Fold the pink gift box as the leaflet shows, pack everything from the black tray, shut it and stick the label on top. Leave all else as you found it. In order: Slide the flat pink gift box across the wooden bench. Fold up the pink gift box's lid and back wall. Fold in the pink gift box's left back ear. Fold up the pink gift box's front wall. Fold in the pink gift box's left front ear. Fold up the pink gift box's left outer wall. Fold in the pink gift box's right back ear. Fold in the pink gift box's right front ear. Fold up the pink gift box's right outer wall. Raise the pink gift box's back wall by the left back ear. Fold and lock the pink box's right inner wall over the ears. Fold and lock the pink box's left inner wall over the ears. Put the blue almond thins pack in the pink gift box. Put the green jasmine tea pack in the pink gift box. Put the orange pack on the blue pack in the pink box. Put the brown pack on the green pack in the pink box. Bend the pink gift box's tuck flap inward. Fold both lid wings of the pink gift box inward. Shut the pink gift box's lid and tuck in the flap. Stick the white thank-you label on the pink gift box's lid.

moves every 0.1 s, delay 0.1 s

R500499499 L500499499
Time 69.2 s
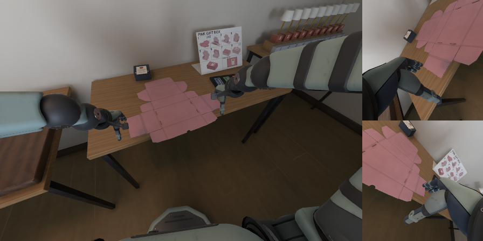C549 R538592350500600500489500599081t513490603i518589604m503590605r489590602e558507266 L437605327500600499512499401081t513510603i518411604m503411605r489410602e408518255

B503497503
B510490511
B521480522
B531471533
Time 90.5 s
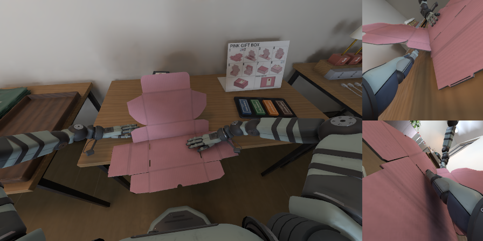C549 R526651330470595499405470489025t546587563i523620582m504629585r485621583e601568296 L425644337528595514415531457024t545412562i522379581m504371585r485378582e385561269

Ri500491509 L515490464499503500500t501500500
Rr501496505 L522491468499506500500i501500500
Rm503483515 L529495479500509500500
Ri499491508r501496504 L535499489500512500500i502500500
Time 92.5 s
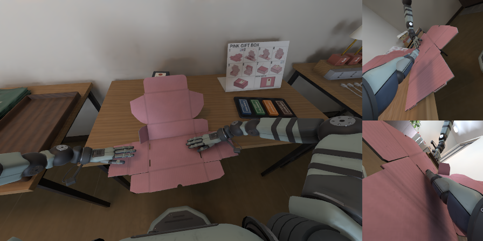C549 R526651330470595499405470489025t546587563i522620581m503629585r485621582e601568296 L429640307530595509409531471025t547413562i523380582m504371585r485378582e381549254

hold
hold
Rm503480516 L500500501
L499500502
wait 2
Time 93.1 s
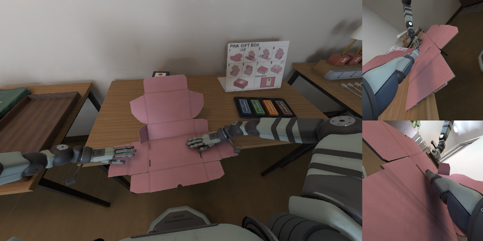C549 R526651330470595499405470489025t546587563i522621581m503629585r485621582e601568296 L429640307529595509409531471025t547413562i523380582m504371585r485378582e381549254

hold
hold
Rm504480517 Le508493512
Le515488522
L501501500e519487526
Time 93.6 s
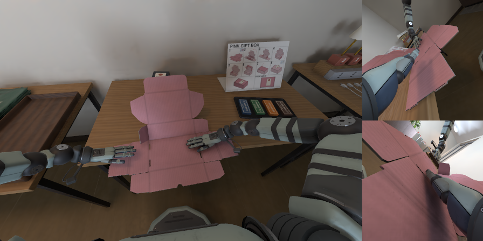C549 R527651330470595499405470489025t546587563i522620582m504629585r485621582e601568297 L429640307529595509409531471025t547413562i523380582m504371585r485378582e382548256

Le520491526
Ri500491509 Le521493526
Rm503479517 Le521495526
L501499500e522498526
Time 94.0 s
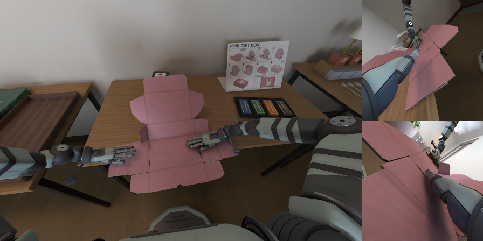C549 R526651330470595499405470489025t546587563i523621581m504629585r485621582e601568296 L429640307529595509409531471025t547413562i523380582m504371585r485378582e390544266

Rr501497504 L502500493500500499500e517500520
L503502483500500498500
L504503469501499497500
Rr500498503 L505504456501498497500
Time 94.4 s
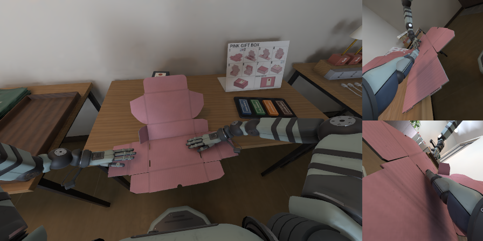C549 R526651330470595498405470489025t546587563i523621581m504629585r486622582e600568296 L430640302531595510410532471025t547413562i523380582m504371585r485378582e396543273

Ri500491508r500497503 L508505448502497496500
Rm503479517r500496504 L511507446502497495500
Ri500491508r501496504 L516510446501495495500
Rr501498502 L522512449501494495500
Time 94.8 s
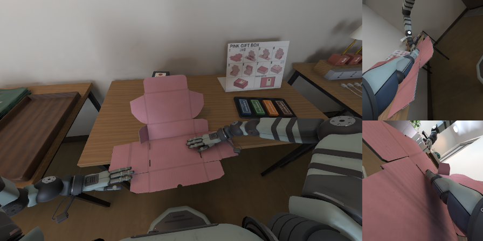C549 R526651330470595499405470489025t546587563i523620581m504629585r485621582e601568297 L434643281536592514414539468025t547413562i523380582m504371585r485378582e392544269

Rm503479518 L526517453502492495500
L528525458502491495500
L529528469501491496500
Ri500491509m503479518 L531527483500492498500
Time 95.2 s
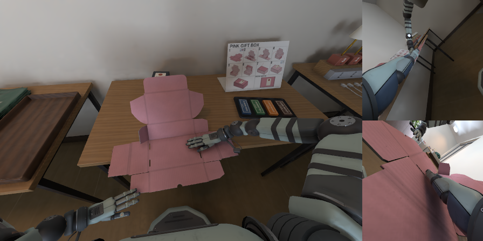C549 R526651330470595499405470489025t546587563i523620581m504630585r485622582e600568297 L446651263541589522421546459025t547413562i523380582m504371585r485378582e381561262

Rm503479517r500498503 L533525493500493500500
L534520508500494501500
Rr500498502 L534512524500496500500e504536503
Rm504478517r501495505 L533503533e512525526
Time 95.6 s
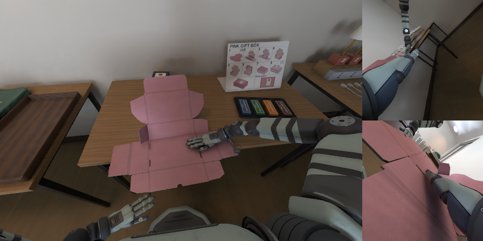C549 R527651330470595499405470489025t546587563i522620581m503629585r485622582e601568297 L459660264539588526426547451025t547413562i523380582m504371585r485378582e374582249

Rm504478517r501498502 L530496533
L523491529500503500500
Rr500499500 L516487525500506501500
Rr500499500 L511482527499508502500
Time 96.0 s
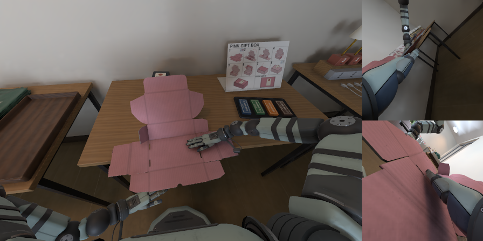C549 R526651330470595499405470489025t546587563i523620582m504628586r486621583e601568297 L470659276539589525425546453025t547413562i523380582m504371585r485378582e379588260

Rr500499500 L509476531498508503500
Ri500492508m503479517r500499499 L505468536497508506500
Rr500499499 L501462536496506508500
Rr501499499 L499461533496504510500r498497497
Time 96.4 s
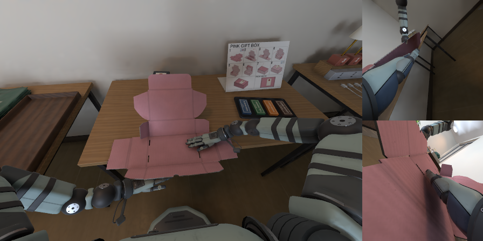C549 R526651331470595499405470489026t546587563i521621581m502630585r484621583e601568297 L472649287536592517417540461025t547413562i523380582m504371585r488381586e385571271

Rm507478518 L498466527495501510500r496495494
Rt499501500m507477519r503497500 L496475523496501509500r496492490
Rm511477519r503500498 L494484520497501509500m499501501r494489488
Rt501500500i504489511m512477519r502500500 L494495518497501508500r489488488
